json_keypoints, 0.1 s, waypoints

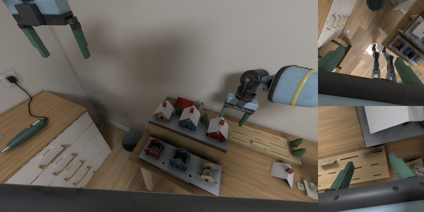R 509 -316 939, -18 8 -98, 38 92 1, 77. L 471 287 1261, 0 0 -100, 0 -100 0, 110. Base. Camera 129 4 1415, 69 3 -72, 5 -100 0
{"right": {"points": [531.3, -326.1, 1056.7, 490.8, -361.1, 938.8, 528.1, -271.3, 939.4]}, "left": {"points": [470.6, 286.8, 1380.8, 471.2, 221.6, 1260.8, 471.1, 351.6, 1260.7]}, "base": [0.0, 0.0, 0.000]}

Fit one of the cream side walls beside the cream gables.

{"right": {"points": [531.1, -325.8, 1000.8, 491.1, -361.3, 882.8, 527.9, -271.2, 883.4]}, "left": {"points": [471.1, 287.4, 1381.3, 471.2, 222.4, 1261.3, 471.1, 352.4, 1261.3]}, "base": [0.5, 0.1, 0.000]}
